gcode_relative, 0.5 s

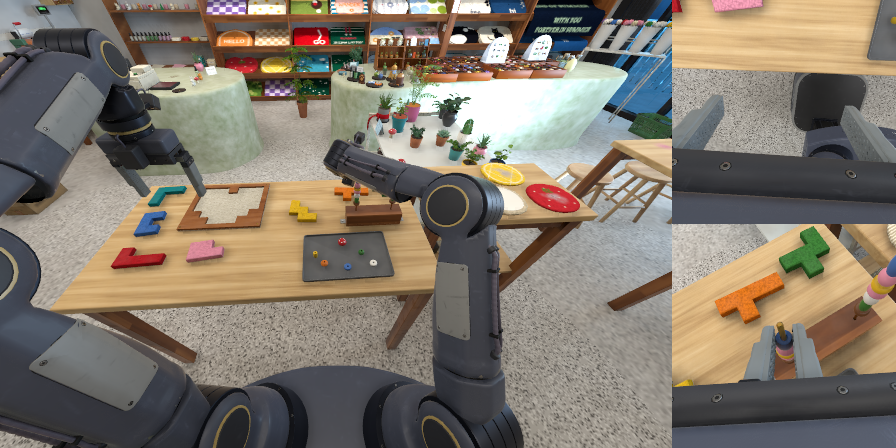R 699 -81 220, 64 -30 -71, -42 -91 0, 15. L 433 342 377, 0 0 -100, 0 -100 0, 110. Camera 53 0 670, 69 -1 -73, -1 -100 0

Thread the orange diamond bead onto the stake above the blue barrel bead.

T1 G91 G1 X0.3 Y-0.6 Z-0.6 A0.0 B-0.2 C0.0 S27.3
